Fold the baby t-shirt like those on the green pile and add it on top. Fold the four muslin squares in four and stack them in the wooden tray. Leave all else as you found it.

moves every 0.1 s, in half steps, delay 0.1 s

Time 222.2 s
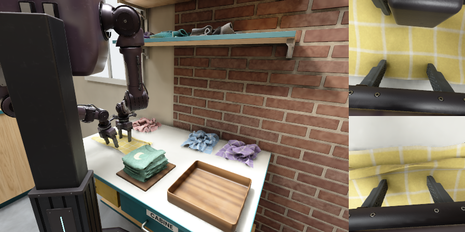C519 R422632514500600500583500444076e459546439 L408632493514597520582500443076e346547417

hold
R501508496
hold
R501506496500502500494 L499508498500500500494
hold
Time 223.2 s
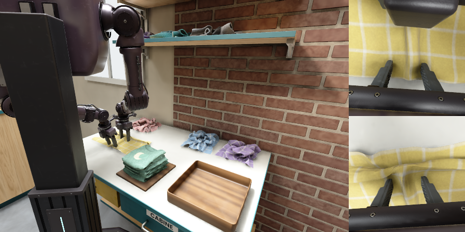C519 R421632514500600500583500444052e459546439 L408632493514597521582500443052e346547417

R501506496
R501506496500500500494 L497508497498500501495
hold
R501508496500500500494 L497508497500500500493
hold
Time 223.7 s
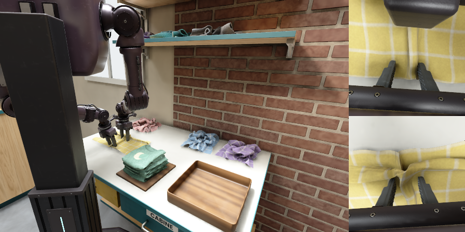C519 R422632514500600500583500444041e459546439 L408632493514597520582500443042e346547417

R501506496500500500494 L497508495500500502494
hold
R501508496500500500494 L497510495500500500494
hold
R501506496500500500493 L495508497500500502494
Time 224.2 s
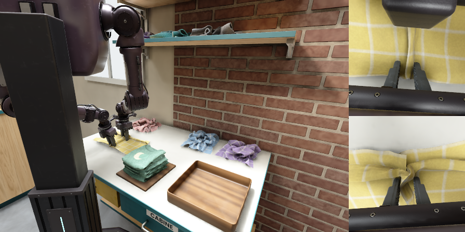C519 R421632514500600500583500444025e459546439 L408632494514597521582500443024e346547417

hold
R501508496500500502494 L495510497498500501494
hold
R501508496500500500493 L495510495500500500493
R501506496498500500493 L495510497500500502493
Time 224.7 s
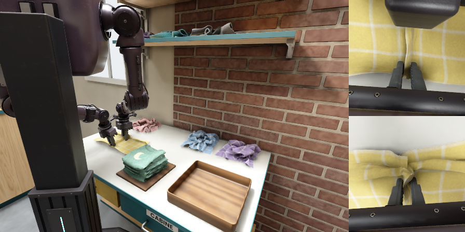C519 R422632514499600500583501444013e459546439 L408632494514597520582500443013e346547417

hold
R503508497
hold
hold
R503508497500500498500
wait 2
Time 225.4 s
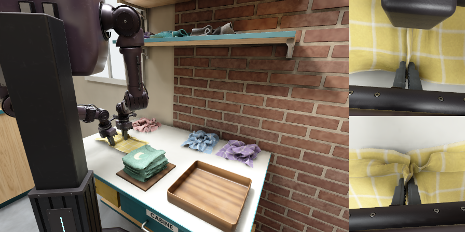C519 R421632514500600500583500444004e459546439 L408632494514597520582500443004e346547418

hold
hold
R503506495
hold
L493508494
hold
R503508497 L495510495
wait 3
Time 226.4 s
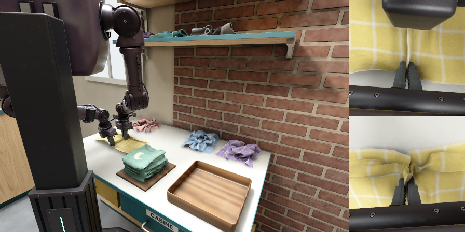C519 R421632514500600500583500444004e459546439 L408632494514597521582500443004e346547417

hold
R503506497
hold
hold
hold
R503508497
hold
hold
hold
R503506497
hold
hold
R503508497
hold
hold
R503506497
hold
hold
R503508497
hold
hold
hold
R503506497
hold
hold
R503508497
hold
hold
R503506497
hold
hold
R503508497
hold
hold
hold
R503506497
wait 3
R503506497500500500497 L495510495500500500497
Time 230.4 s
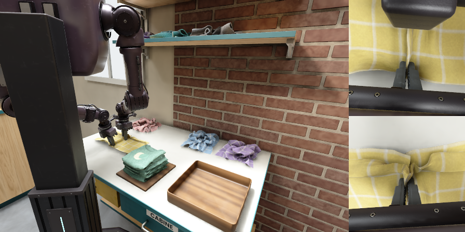C519 R421632514500600500583500444004e459546439 L408632494514597521582500443004e346547417

hold
hold
R503506497498500500504 L495510495498498501504
hold
R503506497500502500504 L495510495500500502504
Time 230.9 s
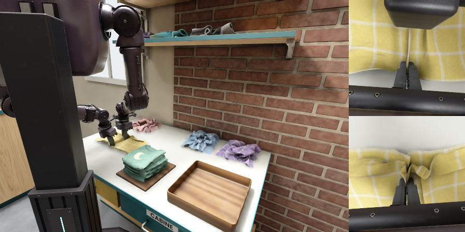C519 R421632514499600500583500444002e459546439 L408632494514597521583500444002e346547417

hold
hold
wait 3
R503496497 L495498495
R503484497 L493486494
R502466499500500498500 L495470495500500500500
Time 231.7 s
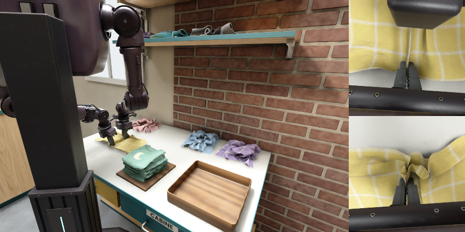C519 R421632514499600500582501443002e459546438 L408631494514597521582500443003e346547417

R501456496 L497460495502500499500
R501452496 L497456495
R502452499 L497454495502500499500
R502452500 L499456498
R502454500 L498458500
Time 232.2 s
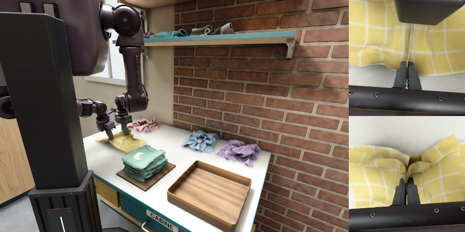C519 R422620513500600500583500444002e459546434 L407620493515596523582500443003e342547413

R502462500500500498500 L498464500500500498500
R502472499 L499474498
R502482499 L497486495
hold
hold
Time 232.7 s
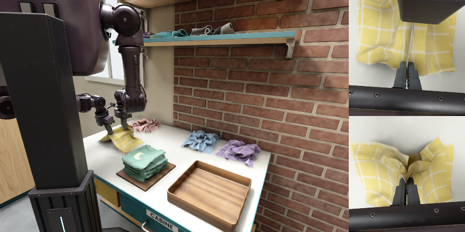C519 R422612513500600500583500444002e458547432 L407612493516596523582499443003e341546412

hold
hold
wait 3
R500486500 L500488498502500500500
R500472502502500499500 L500474500504500499500
R500458502505502497500 L500460500507500497500
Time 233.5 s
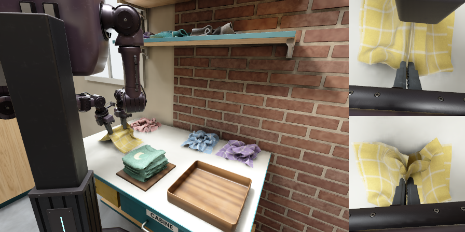C519 R421610513500600500583500444002e457547432 L407611493516596524582500443003e340546412

R500450500505502495500 L502452499507500496500
R500448498505500495500 L502448499507500496500
R500446498507500496500 L502448499507500496500
R498446500511500498500 L502448500511500498500
R498448500512500503500 L502446500512500501500
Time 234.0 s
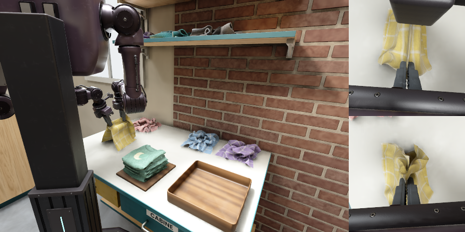C519 R421597514504600506582500443002e458547430 L408597494520593531583501444003e336546410

R500448498512500503500 L500446500514500503500
R500450498514500503500 L500448498514500503500
R500458498512500503500 L499458498512500503500
R500468498508502502500 L499470496508500502500
R500482498 L501484496506500501500
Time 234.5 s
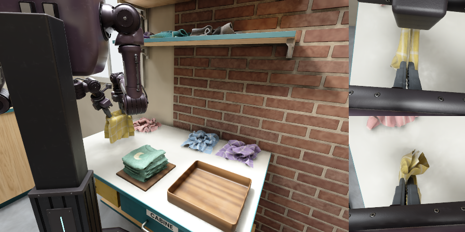C519 R421584514501598517582509444002e460547426 L408584494518589542582510444003e324544420

R500496498502500500500
hold
hold
hold
R500498498
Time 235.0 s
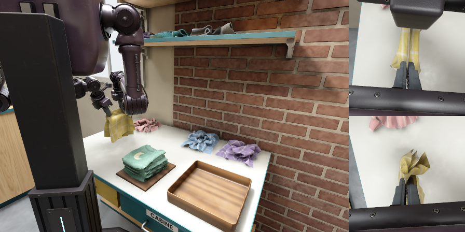C519 R421583514501598518582510443002e460547425 L408583494517589543582511444003e322543423

hold
hold
hold
hold
hold
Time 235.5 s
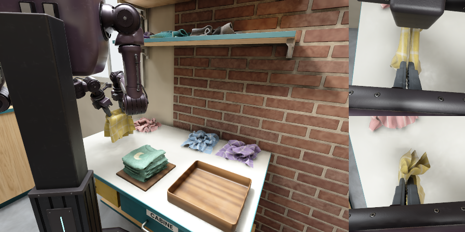C519 R421583514501598518582510443002e460547425 L408583494517589543582511444003e322543423

hold
hold
hold
hold
hold
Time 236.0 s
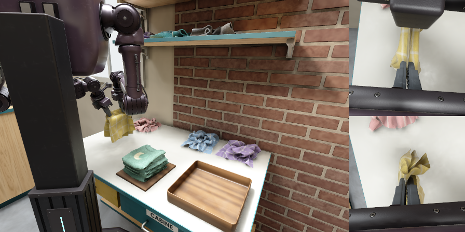C519 R421583514501598518582510443002e460547425 L408583494517589543582511444003e322543423

hold
hold
hold
hold
hold
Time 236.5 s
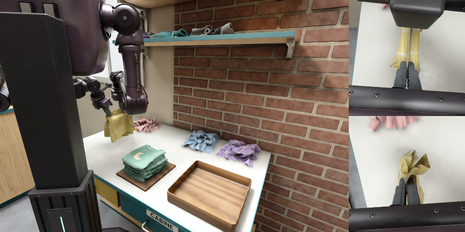C519 R421583514501598518582510443002e460547425 L408583494517589543582511444003e322543423

hold
hold
hold
hold
hold
hold
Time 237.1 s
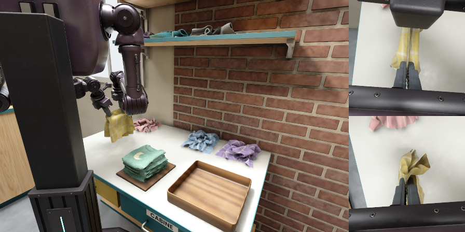C519 R421583514501598518582510443002e460547425 L408583494517589543582511444003e322543423

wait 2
L500498498e497498503
Le489494512
Le486494517
Le488494518
Le492494519
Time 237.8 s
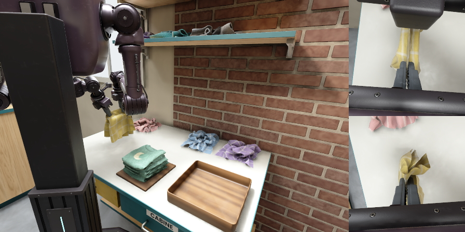C519 R421583514501598518582510443002e460547425 L408583494517588543582511444003e320541426

Le493494521
Le497494524
Le498492526
L500498498e500490529
Le501490533
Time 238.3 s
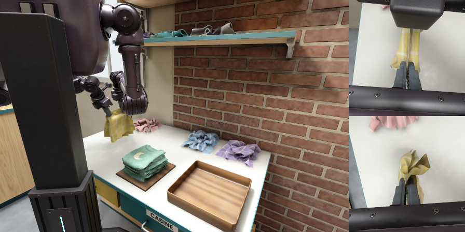C519 R421582514501598518582510443002e460547425 L408583494517588543582511444003e317539434

Le502488537
Le503486542
Le503480548
Le502476552
Le502470554
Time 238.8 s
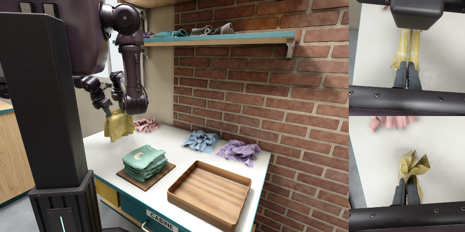C519 R421583514501598518582510443002e460547425 L408583494517588544582511444003e316534445

R496498499 L497496497498502500500e498468551
R484490498501506502500 L479490501500506502500e485474527
R471482500501512502500 L462482506501512504500e468480505
R459474501503516505500 L446474510501518504500e455474498
R452470503503520507500 L439470515501520504500e447466498
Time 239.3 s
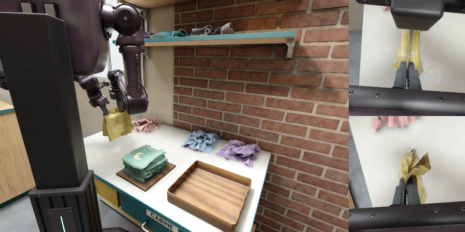C519 R417580514500598519578512439002e460547427 L402580495519589542578513439003e313526455

R452470505503522507500 L440470519501522506500
R457472507503522505500 L448472521503522507500
R466474506503520507500 L456472521503522507500e455456506
R474474506503520507500 L461472520503522507500e461454507
R478474505503522507500 L465474519503520507500
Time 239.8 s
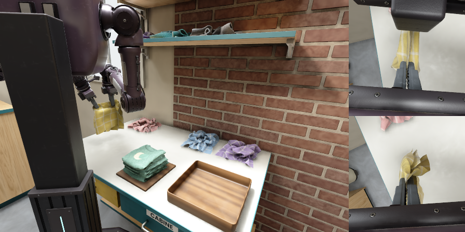C519 R405572516498598521563518425002e457546434 L387572501522589539563518424003e299516455

R485476505504522507500 L472476516503520507500
R491478504505520505500 L478478517503522505500
R499478506505520505500 L481478520505522505500
R502480509505522505500e513496522 L486480524505522505500
R506482512505522503500e517496524 L491480529505522505500
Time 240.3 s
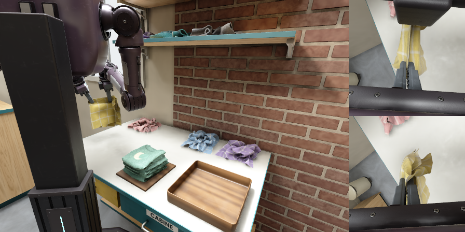C519 R401566518497597526545524414002e457546438 L380566507526589537545523414003e292508454

R509482514505522503500 L495480532505520503500
R511482515505522503500 L498480534505520503500
R512482517507522504500 L502482537507522506500
R514484520507522504500 L507484539507522506500
R517486522505522503500 L513484540505520505500
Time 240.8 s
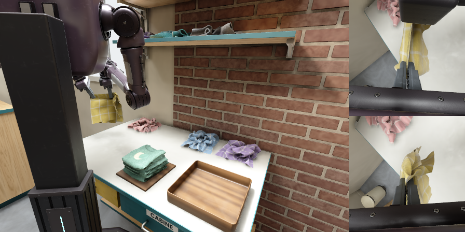C519 R403562523500595531525530408002e460545444 L379562517530588536524530408003e292504457

R521486525505520503500 L518484539505520505500
R518488521505516503500 L517488533505516503500
R513492513503512503500 L515494522503512503500
R507496504 L508496508
R502498499
